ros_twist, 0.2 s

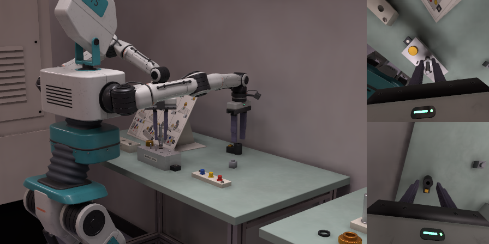R 648 -290 893, 0 0 -100, -99 -10 0, 58. L 326 -133 930, 0 0 -100, 73 -68 0, 26. Base. Camera -1121 -1632 1462, 71 67 -22, 69 -73 0

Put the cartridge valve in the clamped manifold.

right_twist: {linear: {x: 0.000, y: 0.000, z: 0.000}, angular: {x: 0.00, y: 0.00, z: 0.00}}
right_gripper: {position: 0.058}
left_twist: {linear: {x: -0.001, y: 0.000, z: -0.023}, angular: {x: 0.00, y: 0.00, z: 0.00}}
left_gripper: {position: 0.001}
cmd_vel: {linear: {x: 0.000, y: 0.000}, angular: {z: 0.00}}
